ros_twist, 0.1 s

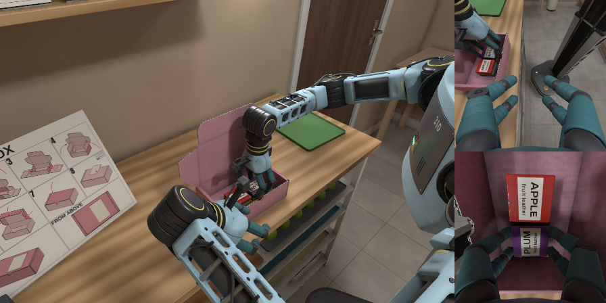R 470 -27 43, 0 0 -100, 87 -49 0, 53, tips 19 -34 131, 19 35 131, -19 35 131, -19 -34 131. L 409 215 166, -33 -63 -70, -89 46 0, 40, tips 19 28 131, 19 -28 131, -19 -28 131, -19 28 131. Base. Camera 309 592 659, 30 -73 -61, -93 -38 1

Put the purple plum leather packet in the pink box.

right_twist: {linear: {x: 0.000, y: 0.000, z: 0.000}, angular: {x: 0.00, y: 0.00, z: 0.00}}
right_gripper: {position: 0.055}
right_thumb: {thumb_x: 0.000, thumb_y: -0.032, thumb_z: 0.001}
right_index: {index_x: 0.000, index_y: 0.042, index_z: 0.000}
right_middle: {middle_x: 0.000, middle_y: 0.037, middle_z: 0.000}
right_ring: {ring_x: 0.000, ring_y: -0.037, ring_z: 0.000}
left_twist: {linear: {x: 0.000, y: 0.000, z: 0.000}, angular: {x: 0.00, y: 0.00, z: 0.00}}
left_gripper: {position: 0.040}
left_thumb: {thumb_x: 0.000, thumb_y: 0.000, thumb_z: 0.000}
left_index: {index_x: 0.000, index_y: 0.000, index_z: 0.000}
left_middle: {middle_x: 0.000, middle_y: 0.000, middle_z: 0.000}
left_ring: {ring_x: 0.000, ring_y: 0.000, ring_z: 0.000}
cmd_vel: {linear: {x: 0.000, y: 0.000}, angular: {z: 0.00}}
